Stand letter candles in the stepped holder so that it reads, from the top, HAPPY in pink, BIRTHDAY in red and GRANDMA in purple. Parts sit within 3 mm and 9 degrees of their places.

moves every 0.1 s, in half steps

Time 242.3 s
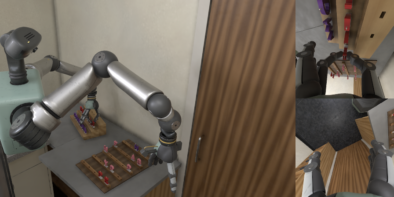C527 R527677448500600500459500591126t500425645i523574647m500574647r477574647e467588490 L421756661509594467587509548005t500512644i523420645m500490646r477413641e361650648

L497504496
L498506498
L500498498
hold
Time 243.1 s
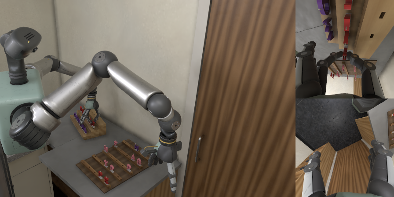C527 R527677448500600500459500591126t500425645i523574647m500574647r477574647e467588490 L421756661509594467587509548005t500512644i523420645m500490646r477413641e361650648

L497494496
L498484498
L500480498
L499486496
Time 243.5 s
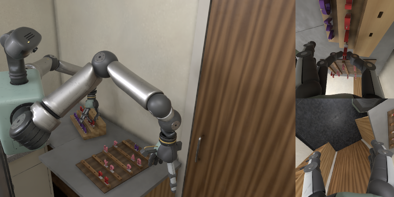C527 R527677448500600500459500591126t500425645i523574647m500574647r477574647e467588490 L421754661509594467587509548005t500512644i523420645m500490646r477413641e360649648

hold
hold
hold
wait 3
L500500498
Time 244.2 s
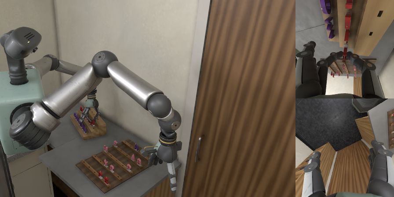C527 R527677448500600500459500591126t500425645i523574647m500574647r477574647e467588490 L421754661509594467587509548005t500512644i523420645m500490646r477413641e360649648

L500504498
L499508496
L497508496
L497508496
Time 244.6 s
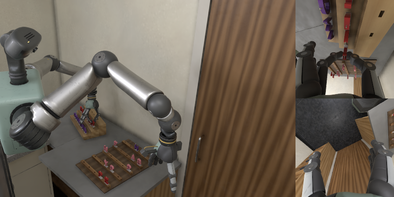C527 R527677448500600500459500591126t500425645i523574647m500574647r477574647e467588490 L422755661509594467587509548005t500512644i523420645m500490646r477413641e361650648

L498506498
L500504498
L499504496
L498498498
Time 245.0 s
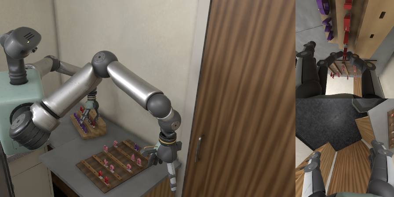C527 R526677448500600500459500591126t500425645i523574647m500574647r477574647e467588490 L422756661509594467587509548005t500512644i523420645m500490646r477413641e362650648

L498496498
hold
hold
hold
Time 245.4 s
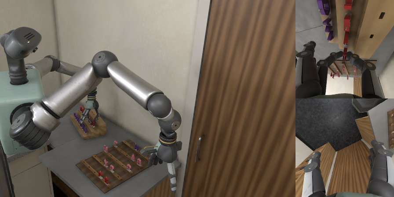C527 R527677448500600500459500591126t500425645i523574647m500574647r477574647e467588490 L421756661509594467587509548005t500512644i523420645m500490646r477413641e361650648

hold
L499488496
L499480496
L500484498
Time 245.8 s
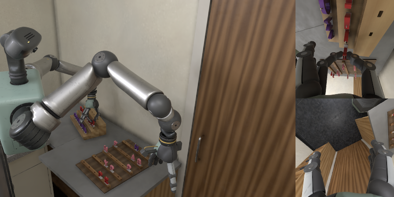C527 R527677448500600500459500591126t500425645i523574647m500574647r477574647e467588490 L422754661509594467587509548005t500512644i523420645m500490646r477413641e361649648

L497492496
hold
hold
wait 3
L500500498500500498500
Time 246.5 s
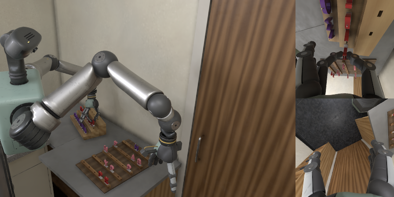C527 R527677448500600500459500591126t500425645i523574647m500574647r477574647e467588490 L421754661509594467587509548005t500512644i523420645m500490646r477413641e360649648

L500504498497500496500
L498508498493500495500
L497510496493500495500
L497508496495500495500
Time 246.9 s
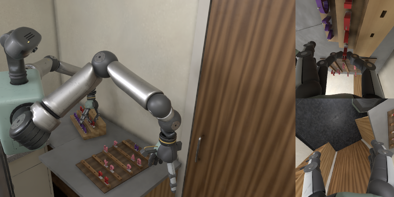C527 R527677448500600500459500591126t500425645i523574647m500574647r477574647e467588490 L422756661512592463588508547005t500512644i523420645m500490646r477413641e361650648

L500504498
L498502498
L499502496
L499504496
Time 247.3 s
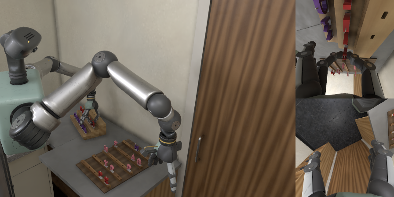C527 R526677448500600500459500591126t500425645i523574647m500574647r477574647e467588490 L422757661513592462588507548005t500512644i523420645m500490646r477413641e361651648

L499506496
L499506496
L500508498
L498508498
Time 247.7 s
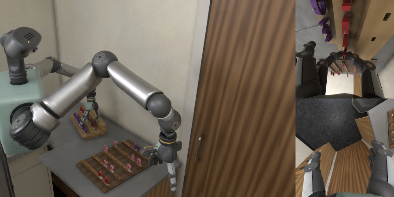C527 R526677448500600500459500591126t500425645i523574647m500574647r477574647e467588490 L422759661513592462588507548005t500512644i523420645m500490646r477413641e362652648

L497506496
L497504496
L499502496
L499500496
hold
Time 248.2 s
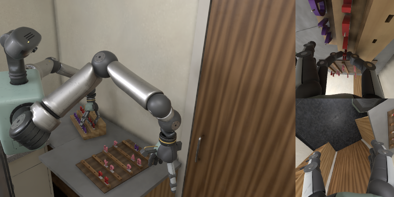C527 R527677448500600500459500591126t500425645i523574647m500574647r477574647e467588490 L421760661513592462588507548007t500513644i523420645m500489647r477413641e362653648

hold
Lt500496498m500507497
Lt500501500m500501500
Lm500499500
Lt500501500
Lt500501500m500499500
Lt500501500m500499500
Lt500504500m500496500
Lt500504500
Lt500503500i500495497r500496498
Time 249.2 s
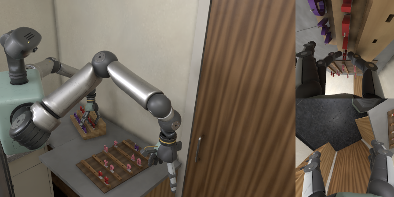C527 R527677448500600500459500591126t500425645i523574647m500574647r477574647e467588490 L422761661513592462588507547014t500517644i523420645m500485647r477413641e362653648

Li500487492m500498500r500492494
L500490498i500487492r500493495
L500476498i500489493r500496497
L502464490502498502500i500491494r500496497
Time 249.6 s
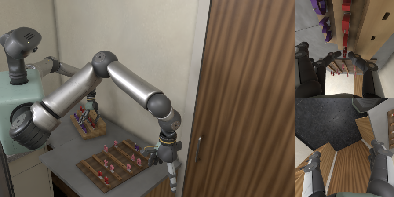C527 R527677448500600500459500591126t500425645i523574647m500574647r477574647e467588490 L422757661513592462588507548016t500518644i523407637m500483647r477409639e362652648

L509456476505498503500t500501500i500492494r500490492
L516462461511496506500i500493494
L526476443516494510500i500495496r500493494
L537490427520492511500r500496497
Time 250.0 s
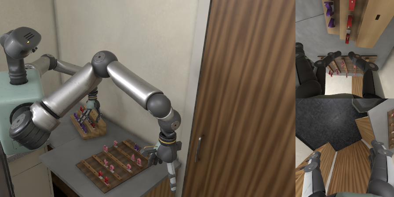C527 R526677448500600500459500591126t500425645i523574647m500574647r477574647e467588490 L426751652509595471585507552017t500518644i523398630m500483647r477403634e357648648

L543502414524490514500i500498498r500496496
L545508410525490516500r500496497
L549510410525490516500r500496496e584508493
L547510410525488516500i500496497
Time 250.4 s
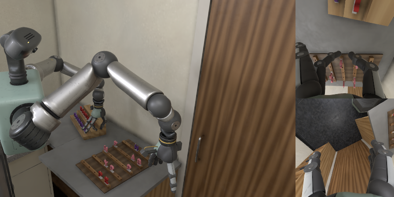C527 R527677448500600500459500591126t500425645i523574647m500574647r477574647e466589490 L437754633499600490580507560017t500518644i523401633m500483647r477400632e369650648

L545510412525488516500i500496496r500497497
L541512415521490515500e618514466
L538512421518492513500i500499499e621500457
L533510436516492512500r500499499e612490452
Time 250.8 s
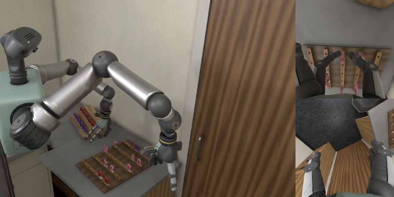C527 R527677448500600500459500591126t500425645i523574647m500574647r477574647e466588490 L445757616488599505574506567017t500518644i523397629m500483647r477398630e393652641

L526512447514494512500e598490451
L518514461511496508500e576496456
L510514474507496505500e548500468
L504510487e531498479
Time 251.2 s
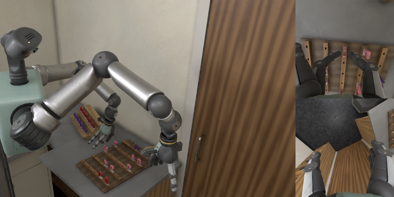C527 R527677447500600500459500591126t500425645i523574647m500574647r477574647e466588490 L449760608482598511571505570017t500518644i523397629m500483647r477398629e409650632

L499506494e515502490
L498500498500500500500
hold
L498498500
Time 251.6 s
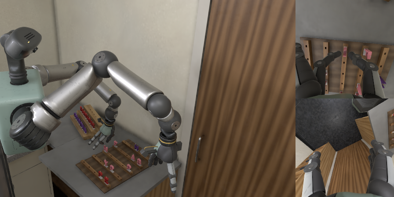C527 R527677447500600500459500591126t500425645i523574647m500574647r477574647e466588490 L449760608482598511571505570017t500518644i523397629m500483647r477398629e410650631

hold
hold
L496500503
hold
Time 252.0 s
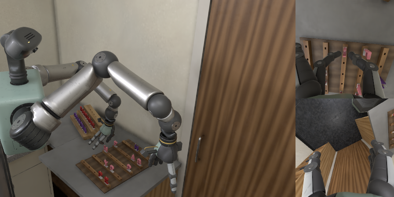C527 R527677447500600500459500591126t500425645i523574647m500574647r477574647e466588490 L449761609482598511571505570017t500518644i523397629m500483647r477398629e410650631

hold
hold
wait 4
L496506499
L496514499
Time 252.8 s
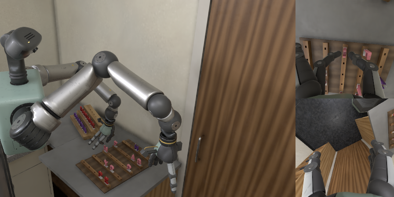C527 R527677447500600500459500591126t500425645i523574647m500574647r477574647e466588490 L449761609482598511571505570017t500518644i523397629m500483647r477398629e410651632

L496520501
L498522498
L498522498
L498520500
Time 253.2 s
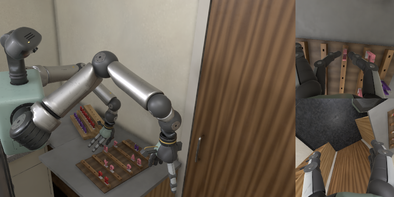C527 R527677447500600500459500591126t500425645i523574647m500574647r477574647e466588490 L449766609482598511571505570017t500518644i523397629m500483647r477398629e411654630

L498514498
L498510498
hold
hold
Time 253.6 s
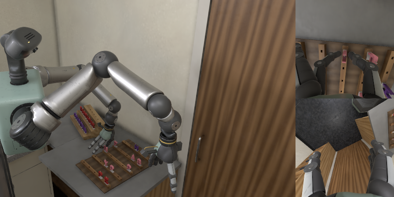C527 R527677447500600500459500591126t500425645i523574647m500574647r477574647e466588490 L449769609482598511571505570017t500518644i523397629m500483647r477398629e411655630

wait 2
Lt500499500m500502500
Lt500496500m500505500
Lm500505500
Lm500505500
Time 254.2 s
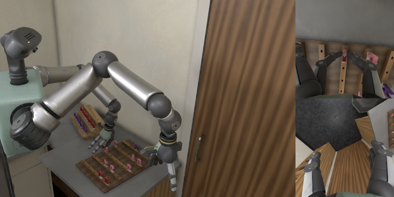C527 R527677447500600500459500591126t500425645i523574647m500574647r477574647e466588490 L449769609482598511571505570010t500516644i523397629m500487647r477398629e411655630

Lt500496501m500505500
Lt500496501m500505500
Lt500501500m500502499
Lt500497498i500502501m500507497r500502502
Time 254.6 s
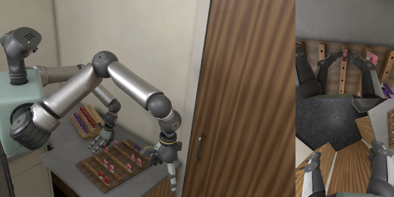C527 R527677447500600500459500591126t500425645i523574647m500574647r477574647e466588490 L449769609482598511571505570007t500514645i523398629m500489647r477398629e411655630

Lt500494496i500506505m500512494r500504504
Lt500491496i500506505m500514493r500506505
L498496498i500506505r500506505
L498486498t500491496i500506505r500506505
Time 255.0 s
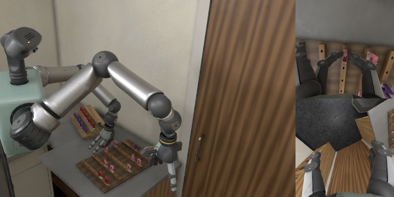C527 R527677447500600500459500591126t500425645i523574647m500574647r477574647e466588490 L449768609482598511571505570005t500514644i523404635m500491646r477403634e411655630

L498474500i500507505r500506505
L498460500i500507504r500507505
L496448503t500491497i500507504
L491438520i500507504e492450513
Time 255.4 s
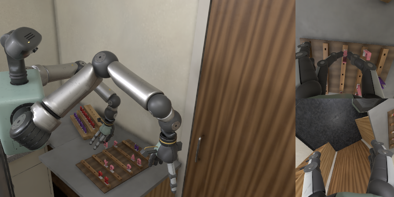C527 R527677447500600500459500591126t500425645i523574647m500574647r477574647e466588490 L448759609482598511571505570005t500513644i523412640m500491646r477411640e409651632

L481436537500502500500i500507504r500504503e483436519
L475440559500504500500i500507504r500505503e462450528
L465450576500504500500i500507503r500504502e445466535
L461464587500504502500r500501500e442476533
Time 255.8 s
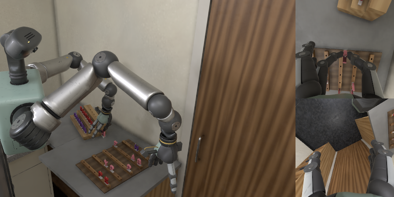C527 R527677447500600500459500591126t500425645i523574647m500574647r477574647e467588490 L443747624483598512573505568005t500513644i523420644m500491646r477415642e400639639

L460472593500506500500r500501500e439480528
L458484594500506500500r500503502
L460486595500506500500
L460490593500506500500
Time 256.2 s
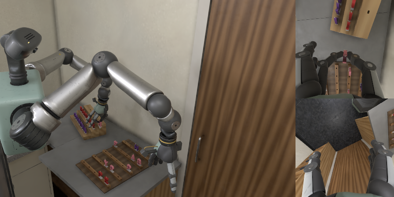C527 R527677448500600500459500591126t500425645i523574647m500574647r477574647e466589490 L434744645483598512576505564005t500513644i523422645m500491646r477417644e386636645

L458494594500506500500
L458494594500506500500r500499499
L460494593500506500500
L458496596500506500500
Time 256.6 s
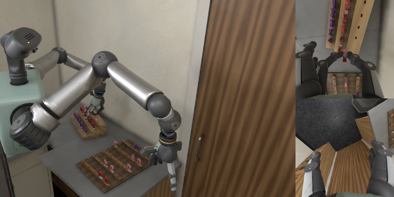C527 R526677448500600500459500591126t500425645i523574647m500574647r477574647e466589490 L425743666484598512579506561005t500513644i523422645m500491646r477417643e375636647

L460496593502506500500r500501500
L459496591502506500500
L457494592500506500500r500503501
L459496591500506500500r500504501
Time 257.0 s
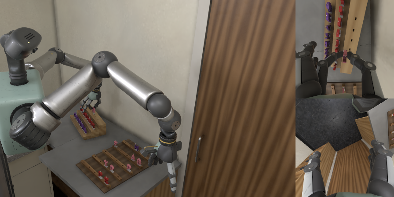C527 R526677448500600500459500591126t500425645i523574647m500574647r477574647e466589490 L417742688485598512582506557005t500513644i523422645m500491646r477420644e370637648

L461498591502506500500
L464498580502506500500
L469498572502506500500
L473500561
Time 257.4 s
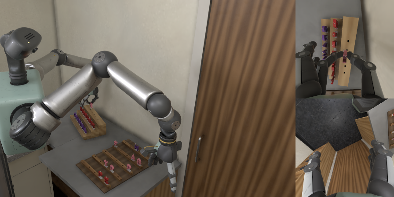C527 R526677448500600500459500591126t500425645i523574647m500574647r477574647e466589490 L409743706485598513584505553005t500513644i523422645m500491646r477422645e372640648

L479502548502502500500
L485506531500502500500e531530493
L489508520500502500500
L493506507
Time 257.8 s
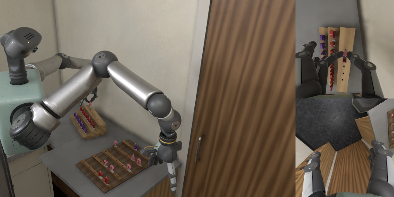C527 R527677448500600500459500591126t500425645i523574647m500574647r477574647e466588490 L407745713485598513585506552005t500513644i523422645m500491646r477422645e378645647

hold
L497496496502500500500
L497496496
hold
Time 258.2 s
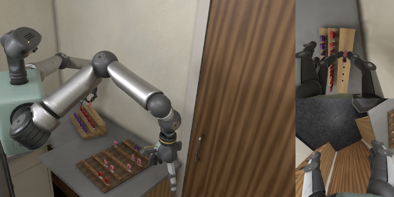C527 R526677448500600500459500591126t500425645i523574647m500574647r477574647e466588490 L406745713486598514585505552005t500513644i523422645m500491646r477422645e377645647

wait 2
L499498494
L499496492
L499496492
hold
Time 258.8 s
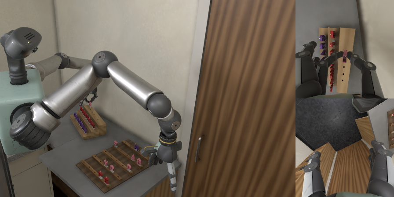C527 R527677448500600500459500591126t500425645i523574647m500574647r477574647e466588490 L407745713485598514585505552005t500513644i523422645m500491646r477422645e377645647

Lt500491496m500513495
hold
hold
hold
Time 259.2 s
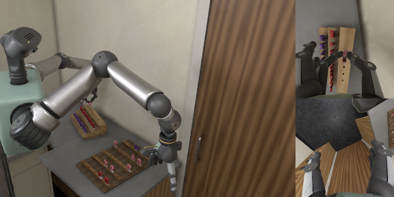C527 R527677448500600500459500591126t500425645i523574647m500574647r477574647e466588490 L407745713486598514585505552005t500513644i523422645m500490647r477422645e377645647

hold
hold
L497498496
L497502496
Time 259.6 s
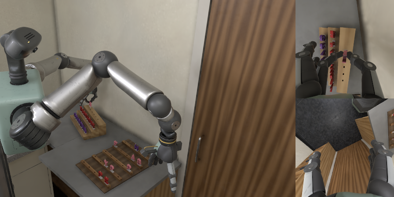C527 R526677448500600500459500591126t500425645i523574647m500574647r477574647e466588490 L406745713486598514585505552005t500513644i523422645m500490647r477422645e377645647

L500506498498498500500
L502508498498498502500
L501508496
L497506496
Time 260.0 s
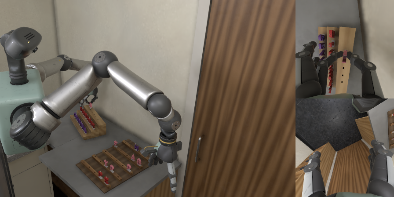C527 R527677448500600500459500591126t500425645i523574647m500574647r477574647e466588490 L407748713484598513585507553005t500513644i523422645m500490647r477422645e381647646

L495506497500500500500
L497504496
L497502496
L497502494
